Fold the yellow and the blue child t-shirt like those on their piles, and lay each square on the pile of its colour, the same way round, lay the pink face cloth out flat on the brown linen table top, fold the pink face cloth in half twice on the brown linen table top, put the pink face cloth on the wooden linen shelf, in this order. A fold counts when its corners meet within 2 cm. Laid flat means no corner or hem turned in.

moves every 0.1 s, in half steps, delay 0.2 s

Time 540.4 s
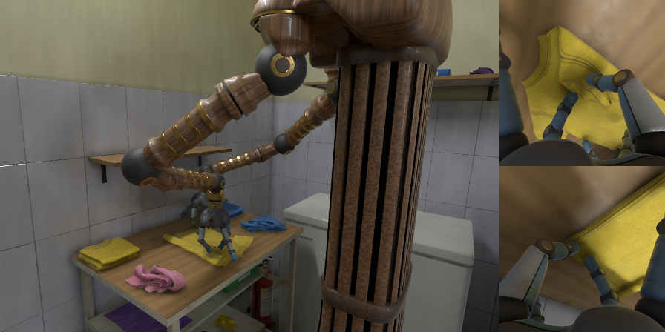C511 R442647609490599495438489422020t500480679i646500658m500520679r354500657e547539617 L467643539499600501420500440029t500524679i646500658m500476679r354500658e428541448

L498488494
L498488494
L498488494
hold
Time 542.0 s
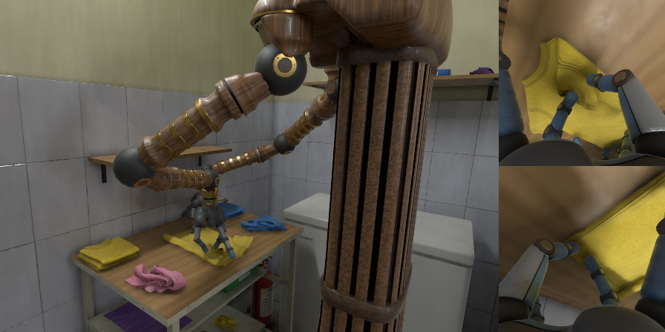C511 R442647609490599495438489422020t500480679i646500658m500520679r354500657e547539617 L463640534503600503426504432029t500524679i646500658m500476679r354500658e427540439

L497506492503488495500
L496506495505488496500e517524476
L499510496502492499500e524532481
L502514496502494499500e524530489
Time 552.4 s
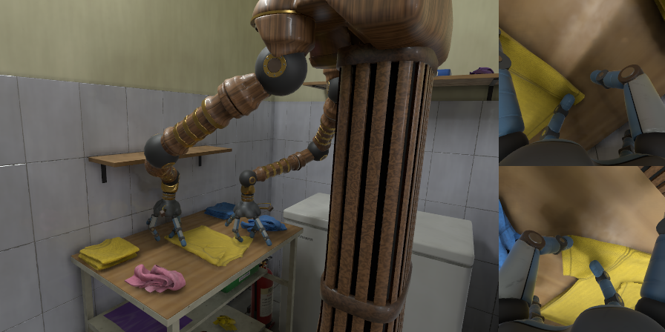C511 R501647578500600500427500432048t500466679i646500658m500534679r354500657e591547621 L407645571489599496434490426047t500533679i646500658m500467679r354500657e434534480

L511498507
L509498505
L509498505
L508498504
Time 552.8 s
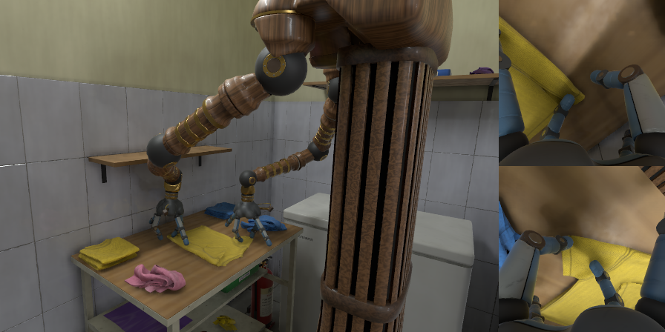C511 R501647578500600500427500432048t500466679i646500658m500534678r354500657e591547621 L409646574489599496434490426047t500533679i646500658m500467679r354500657e435534482

L504498502
L502498499
hold
hold
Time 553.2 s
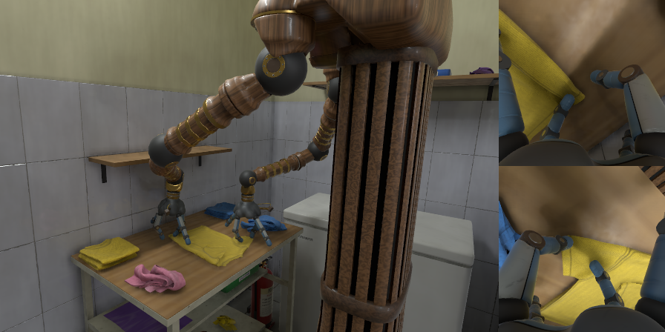C511 R501647578500600500427500432048t500466679i646500658m500534678r354500657e591547621 L410646575489599496434490426047t500533679i646500658m500467679r354500657e435534483

Lm499499501
hold
hold
L501498494
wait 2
Lm501500500
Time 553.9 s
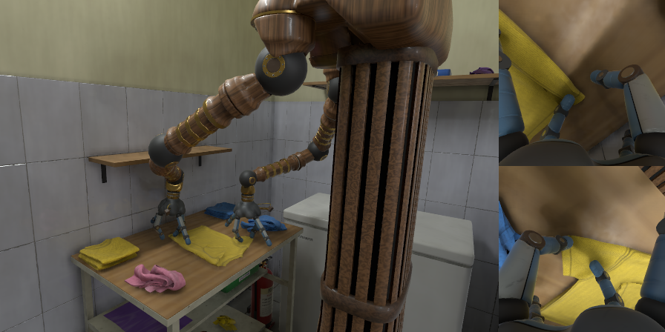C511 R501647578500600500427500432048t500466679i646500658m500534678r354500657e591547621 L410645575489599496434490426048t500533679i646500658m499466679r354500657e435534482

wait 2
L500496497
hold
L500496497m500500499
L500496497
L500494497
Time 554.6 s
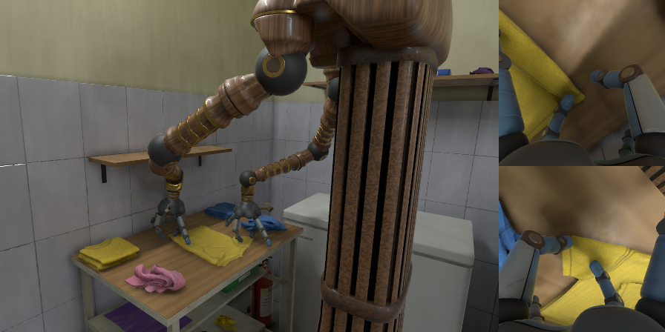C511 R501647578500600500427500432048t500466679i646500658m500534678r354500657e591547621 L410645575489599496434490426047t500533679i646500658m500467679r354500657e435534482

hold
L500496497
L502496499
L502494499
hold
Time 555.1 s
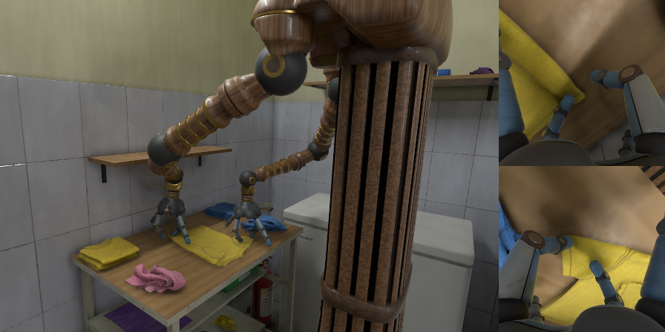C511 R501647578500600500427500432048t500466679i646500658m500534678r354500657e591547621 L410645575489599496434490426047t500533679i646500658m500467678r354500657e435534482

L502496496
hold
hold
hold
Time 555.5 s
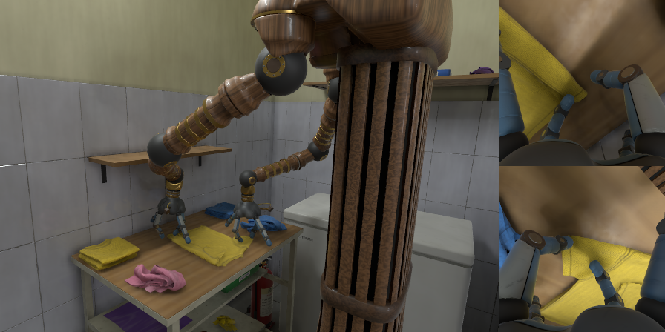C511 R501647578500600500427500432048t500466679i646500658m500534678r354500657e591547621 L410644575489599496434490426047t500533679i646500658m500467678r354500657e434533482

L500500497
L500502497
L500504497
L500504497
L500504497
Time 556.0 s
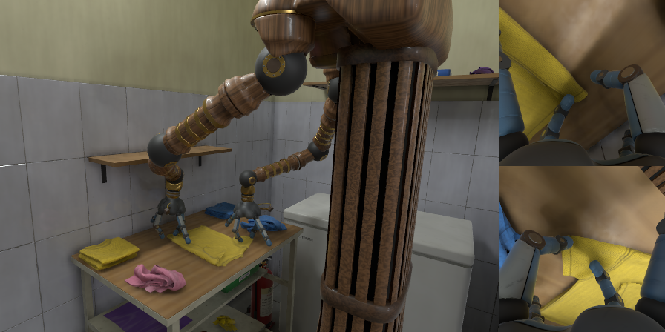C511 R501647578500600500427500432048t500466679i646500658m500534678r354500657e591547621 L410645575489599496434490426047t500533679i646500658m500467678r354500657e435534482

hold
L502500496
L501498494
L497498492m500500501
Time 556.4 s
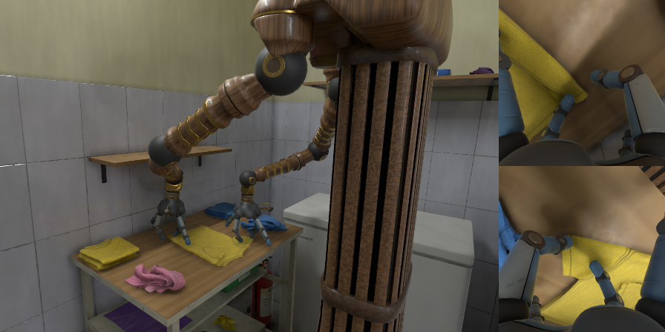C511 R501647578500600500427500432048t500466679i646500658m500534678r354500657e591547621 L410646575489599496434490426047t500533679i646500658m500467678r354500657e435534483

L493498491
L493498488
L492498486
L490500485
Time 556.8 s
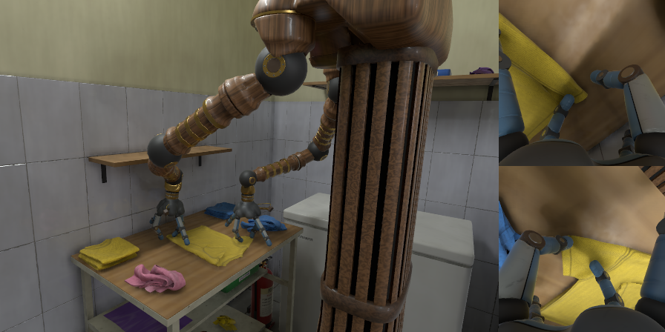C511 R501647578500600500427500432048t500466679i646500658m500534678r354500657e591547621 L409646573489599496434490426048t500533679i646500658m500466679r354500657e434534481

L488500484
L488498484
L490498485
L492498486m500501500
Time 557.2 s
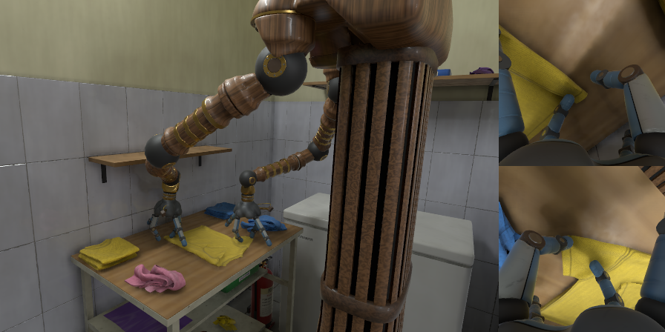C511 R501647578500600500427500432048t500466679i646500658m500534678r354500657e591547621 L406646571489599496434490426048t500533679i646500658m500466679r354500657e433534479

L493498488
L495498491
hold
Lm500500499
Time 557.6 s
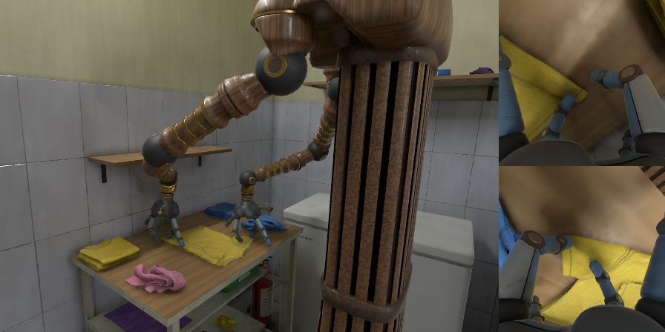C511 R501647578500600500427500432048t500466679i646500658m500534678r354500657e591547621 L404646569489599496434490426047t500533679i646500658m500467679r354500657e432534477

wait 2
L502496499
L500492497
L500490497
L500492497
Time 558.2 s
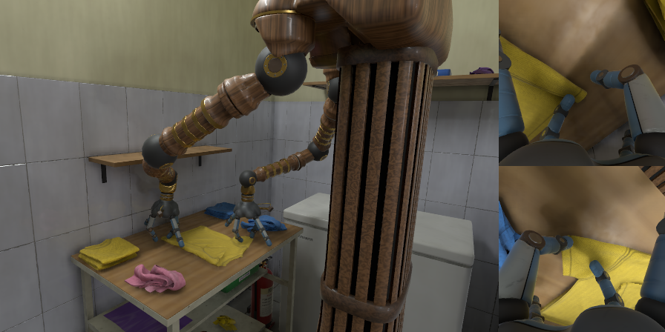C511 R501647578500600500427500432048t500466679i646500658m500534678r354500657e591547621 L404645569489599496434490426047t500533679i646500658m500467678r354500657e432534477

L502492499
L500492497
hold
hold
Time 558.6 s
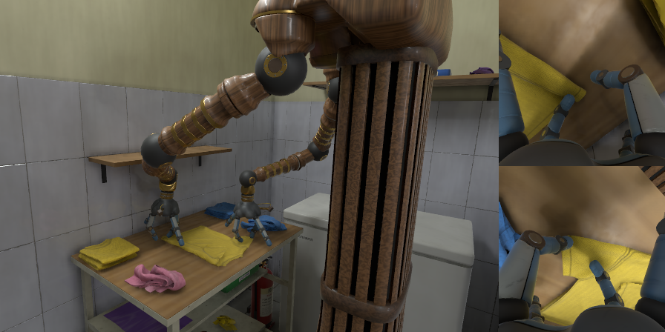C511 R501647578500600500427500432048t500466679i646500658m500534678r354500657e591547621 L404644569489599496434490426047t500533679i646500658m500467678r354500657e432533476

hold
L504498499
L507498502
L507498505
L507498505
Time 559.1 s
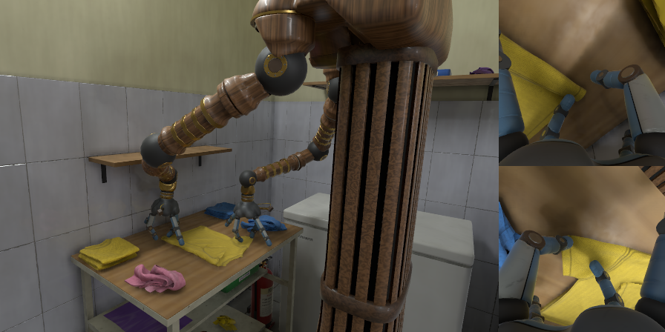C511 R501647577500600500427500432048t500466679i646500658m500534678r354500657e591547621 L405644569489599496434490426047t500533679i646500658m500467678r354500657e432533477

L508498504
L508498504
L509498505
L509498505
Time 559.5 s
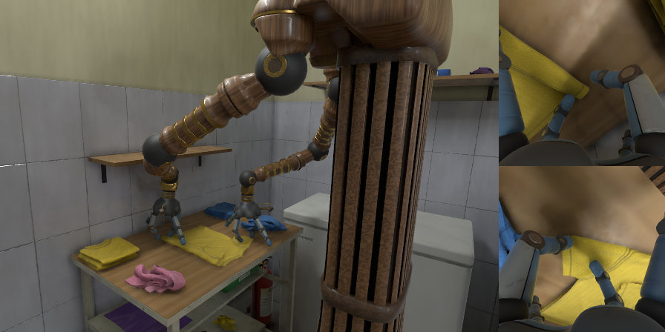C511 R501647578500600500427500432048t500466679i646500658m500534678r354500657e591547621 L406644571489599496434490426047t500533679i646500658m500467678r354500657e432533478

L509498505
L508498507
L508498507
L509498505
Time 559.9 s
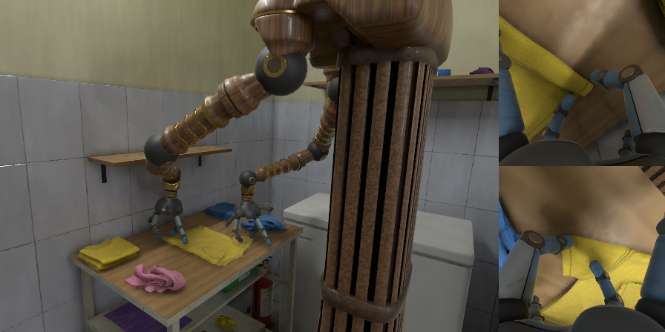C511 R501647578500600500427500432048t500466679i646500658m500534678r354500657e591547621 L408644573489599496434490426047t500533679i646500658m500467678r354500657e433533480

L509498505
L509498505
L509498505
L508498504
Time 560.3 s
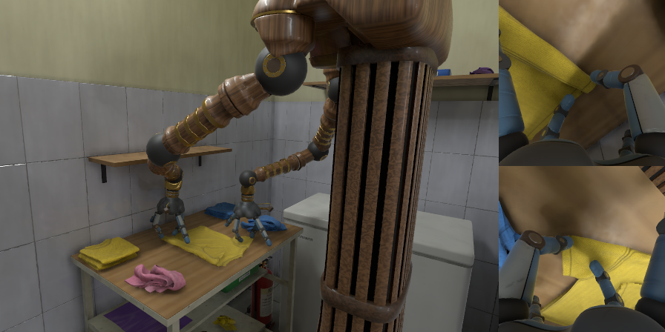C511 R501647578500600500427500432048t500466679i646500658m500534678r354500657e591547621 L410644575489599496434490426047t500533679i646500658m500467678r354500657e434533482

L505498503
L504498502
hold
L503498498
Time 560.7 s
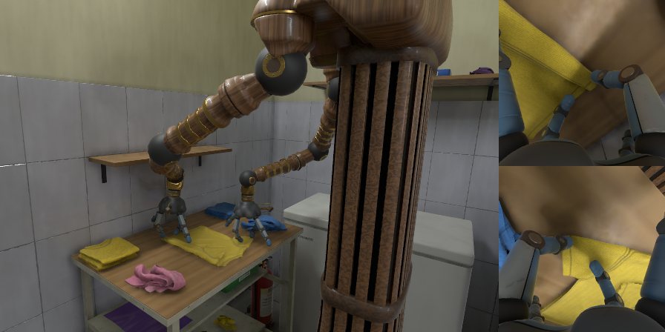C511 R501647578500600500427500432048t500466679i646500658m500534678r354500657e591547621 L411644576489599496434490426047t500533679i646500658m500467678r354500657e435533483

hold
hold
L498498494
L495498491500500497500
L494500487502500496500
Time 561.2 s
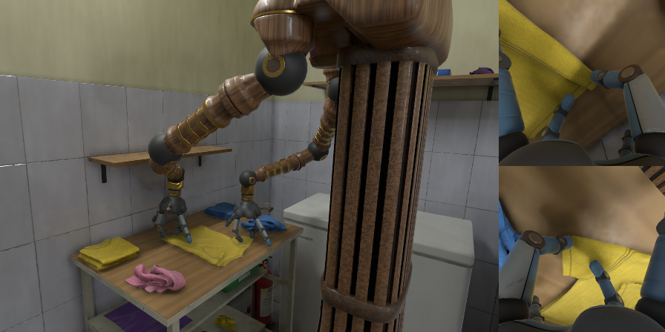C511 R501647578500600500427500432048t500466679i646500658m500534678r354500657e591547621 L411644576489599496434490426047t500533679i646500658m500467678r354500657e435533483

L494502487
L496504488502500496500
L497504490502500496500
L497504492502500496500
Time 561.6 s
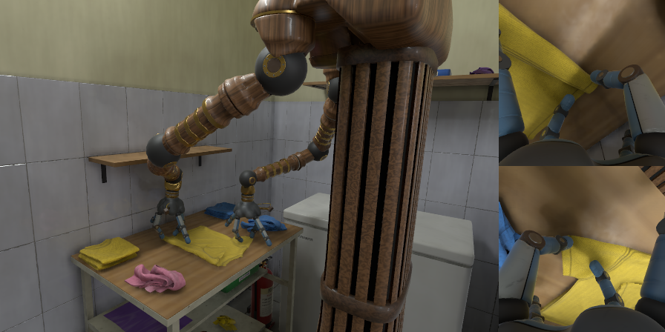C511 R501647577500600500427500432048t500466679i646500658m500534678r354500657e591547621 L410645574492600497434492426047t500533679i646500658m500467678r354500657e434534481

L499506496
L500506497
L502506496
hold
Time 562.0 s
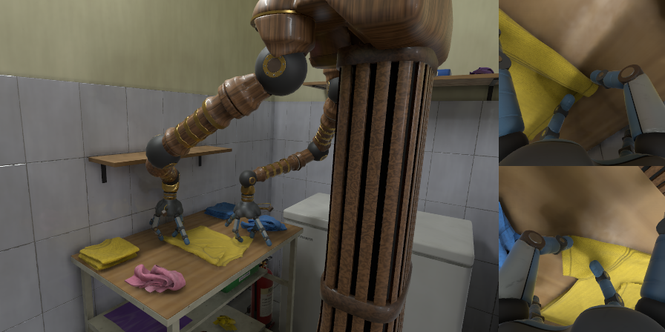C511 R501647578500600500427500432048t500466679i646500658m500534678r354500657e591547621 L409646573494600498433494426047t500533679i646500658m500467678r354500657e434535480

hold
hold
L499498496t500496500m500504500
L498498494500498500500
L498498494t500496500
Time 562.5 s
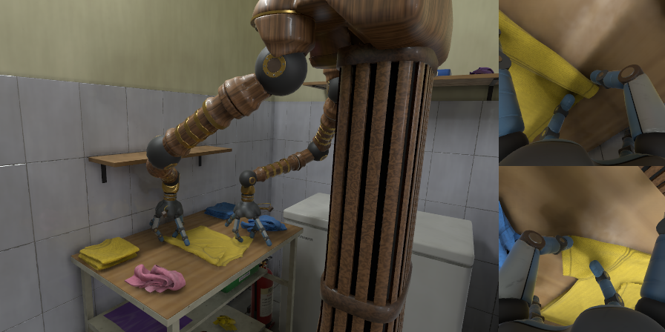C511 R501647578500600500427500432048t500466679i646500658m500534678r354500657e591547621 L409647573493600498433494426046t500533679i646500658m500468678r354500657e435535480

L498498494t500496500m500504500
L497498492500500503500t500496500m500504500
L497496492t500496500
L498496494500500500500t500496500m500504500
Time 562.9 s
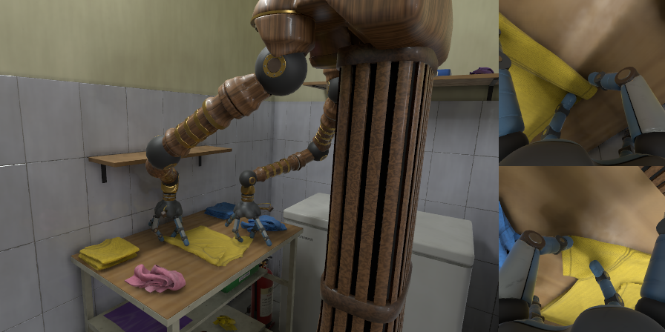C511 R501647578500600500427500432048t500466679i646500658m500534678r354500657e591547621 L408647572493600497434493425035t500527679i646500658m500472678r354500657e434535480

L497496492502500499500t500496500m500504500
L497496492503500498500t500496500m500504500
L497494492t500496500m500504500
L497494492502500499500t500496500m500504500
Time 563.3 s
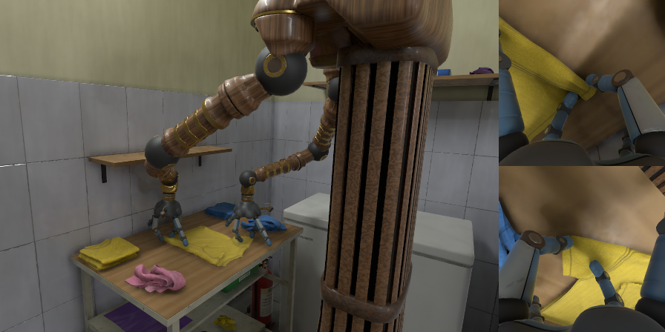C511 R501647578500600500427500432048t500466679i646500658m500534678r354500657e591547621 L408646571493600498434494425026t500522679i646500658m500477679r354500657e433535478

L498496494503500498500t500496500m500504500
L498496494t500496500m500505500
L497496492503500498500t500496500m500505500
L497496492505500496500t500495500m500505500
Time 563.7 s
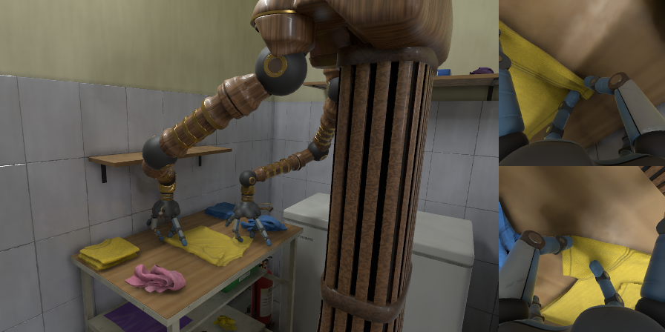C511 R501647578500600500427500432048t500466679i646500658m500534678r354500657e591547621 L407646570495600500434497425017t500517679i646500658m500481679r354500657e433535476

L497496492505500496500t500495500m500505500
L497496492t500495500m500505500
Lt500495500m500506500
L499498496t500495500m500506500
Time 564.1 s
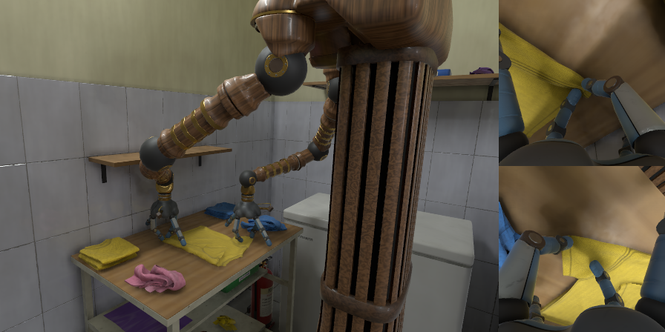C511 R501647577500600500427500432048t500466679i646500658m500534678r354500657e591547621 L406645569497600503434500425006t500511679i646500658m500486679r354500657e432536473

R502500499 Lt500495500m500506499
Lt500495500m500507501
Lt500494500m500508500
Lt500494500m500508499
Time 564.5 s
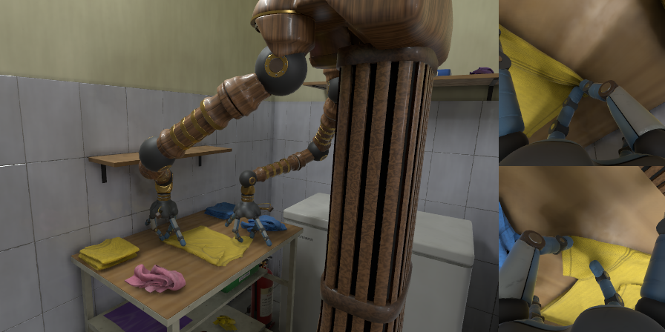C511 R501647578500600500427500432048t500466678i646500658m500534678r354500657e591547621 L406645569497600502434500425000t500507680i646500658m500491681r354500657e432536473

Lt500493496i499500501m500511495r503500502
Lt500488493i495500505m500517491r507500506
Rt500500501 Lt500488493i490500508m500518491r508500506
Lr508500506
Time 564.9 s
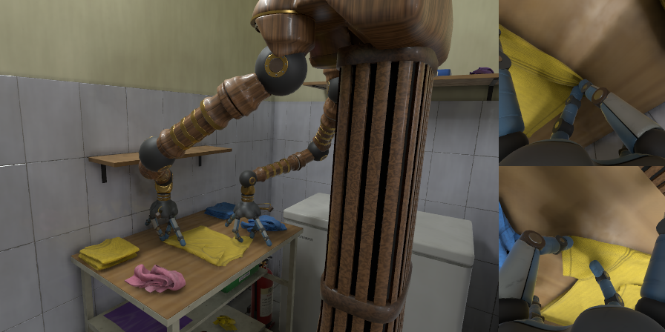C511 R501647578500600500427500432048t500466678i646500658m500534678r354500657e591547621 L406645569497600502434500425000t500506681i644500659m500492683r357500660e432536473

L502498499i492500506r508500506
L503494500i492500506r508500505
L506490501i492500505r508500505
L507488502i492500505r508500505
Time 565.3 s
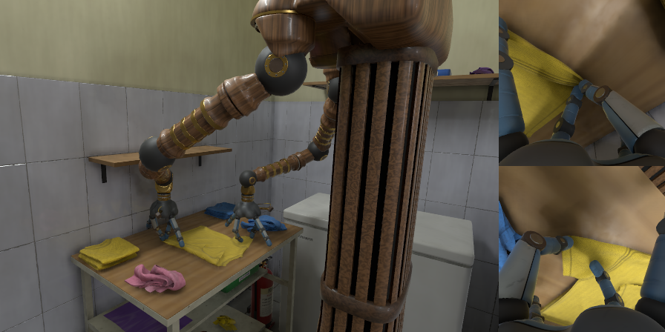C511 R501647578500600500427500432048t500466679i646500658m500534679r354500657e591547621 L406645569497600502434500425000t500506681i634500667m500492683r366500667e432535473

L508488501i493500504r508500505
L510488503i492500504r508500505
L509492505r509500504
L512494508i494500503r509500504
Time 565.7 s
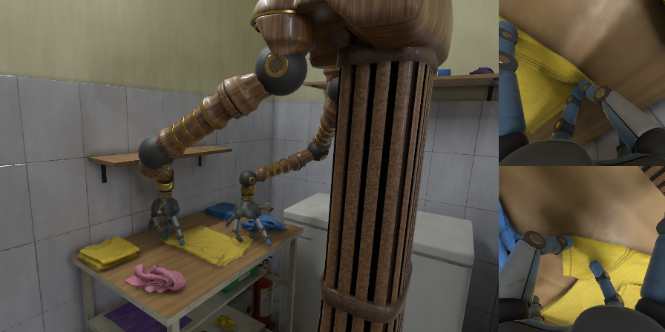C511 R501647578500600500427500432048t500467679i646500658m500534678r354500657e591547621 L407643570497600503434500425000t500506681i624500673m500492683r376500673e431535473

Rt500500499 L512496508i494500503r506500503
L513498510
L513498510t500500498i506500497m500502496r491500496
Rt500499500 L513498510i517500490r482500490
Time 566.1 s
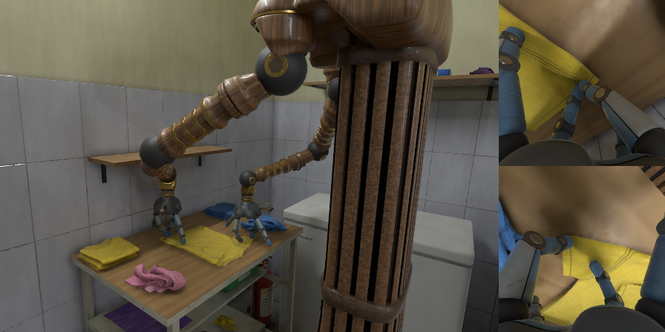C511 R501647578500600500427500432047t500467678i646500658m500534678r354500657e591547621 L410642573497600502434500425000t500506681i617500677m500492683r384500677e432534475

L512500508i521500487r479500487
L510502510t500498498i518500488r482500488
L509502508t500498498i512500491m500505497r488500491
Rm500499500r500500501 L509504508t500498499m500506497
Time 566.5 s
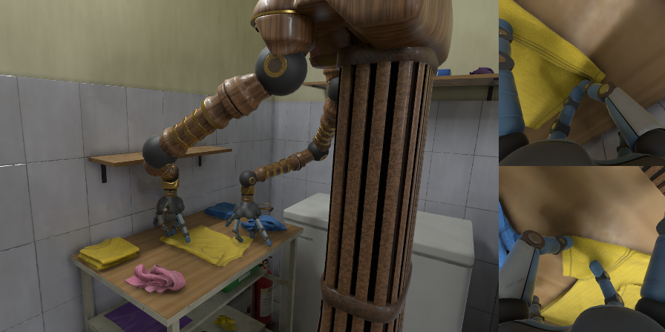C511 R501647578500600500427500432048t500466678i646500658m500534679r354500657e591547621 L412643576497600502434500425000t500507680i637500665m500490681r364500665e433535478

Rt500504499i496500503m500494498r504500503 L508506507t500497499
Rt500507497i493500506m500490496r507500506 L505506503i500500501m500507496r500500501
Rt500506498i492500506r510500509 L504504502t500498499i499500501m500505497
Rt500502499i492500506m500496499r508500506 Lt500499499i500500501r500500501
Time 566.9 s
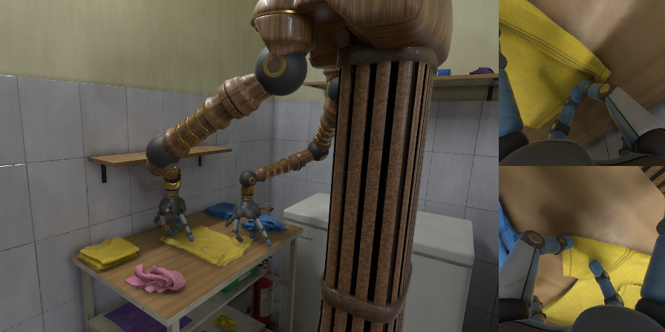C511 R501647578500600500427500432040t500469677i643500660m500529677r359500662e591547621 L414644578497600502434500425000t500506680i643500660m500491681r357500660e435535480

Rt500499501i492500506m500502501r504500503 Li501500499
Rt500494503i508500493m500509504r493500494 Lr499500499
Rr490500492 Lt500498498i501500499m500506497
Li503500497
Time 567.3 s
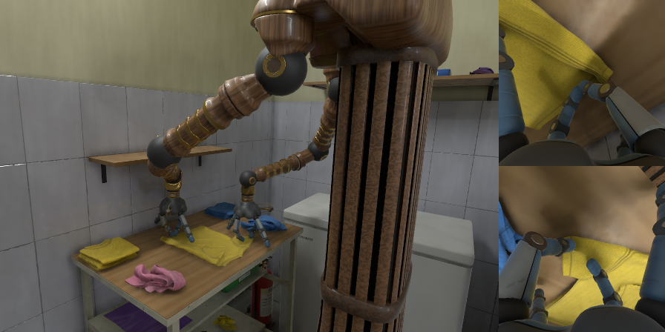C511 R501647578500600500427500432038t500470677i636500666m500527677r365500667e591547621 L414644578497600502434500425000t500507679i640500662m500491681r358500662e435535481

Rr493500494 Li503500497r498500498
Ri502500499 Lt500497498i502500498m500507496r499500499
Rm500502500 Li501500499r501500500
Li501500499r501500500
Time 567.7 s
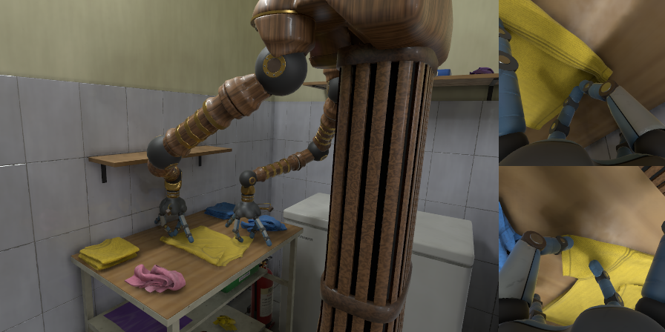C511 R501647578500600500427500432046t500467679i646500657m500533679r355500658e591547621 L414644578497600502434500425000t500507679i638500664m500491680r360500663e435535480

Li501500499r500501500
Rt500498500 Lm500506496r498500498
Li502500498
Lr497500498
Lm500506497r496500497
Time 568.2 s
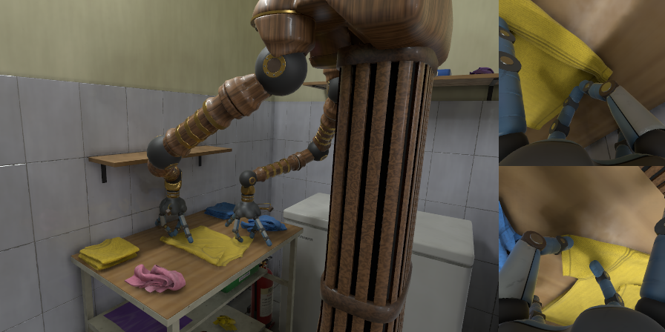C511 R501647578500600500427500432048t500466679i646500657m500534678r354500658e591547621 L414644578497600502434500425000t500507678i635500667m500491680r365500667e435535481

L502496496t500500499i505500496m500503497r495500496
Rm500500501 L502494496t500511501i509500493m500492500r495500496
L501492494t500524502i507500494m500475503r491500492
L501490492t500524501i514500488m500473501
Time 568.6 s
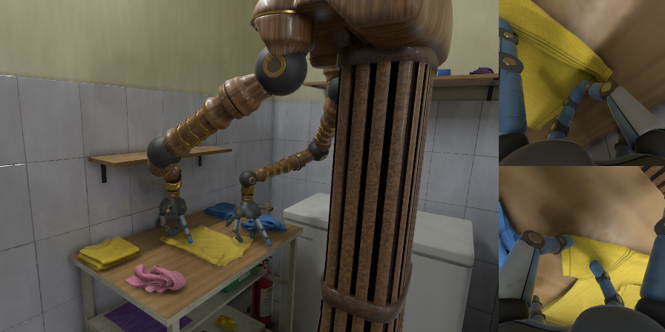C511 R501647578500600500427500432049t500466679i646500657m500534678r354500658e591547621 L414644578497600502434500425000t500508678i633500668m500491679r365500667e435535480

Rt500500501 L501490489t500518500i511500490m500480500r491500492
L501490489t500508499
Rt500501500 L500492487i505500496m500498499
L498494481500500497500i505500496r497500497
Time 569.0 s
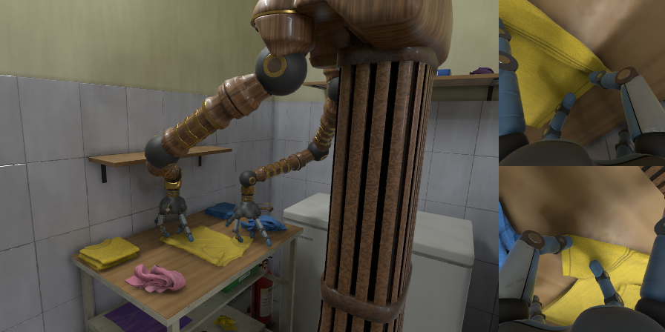C511 R501647578500600500427500432048t500466679i646500657m500533679r354500658e591547621 L414643577497600503434500425047t500533679i642500661m500467680r360500663e433535478

L497496477r497500497
Rm500501500 L493496472500500497500t500499500
L494496469500502497500m500501500r497500497
L495496471r497500497
